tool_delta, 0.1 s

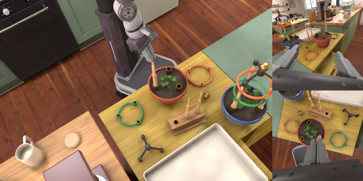R -39 761 577, 29 94 -18, -57 1 -82, 6. L 192 834 999, -30 19 -94, -88 32 35, 94. Base. Camera 1876, -11 86 49, 99 12 0

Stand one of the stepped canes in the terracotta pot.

R498500505500500500494 L500500500500500500500 B500500500
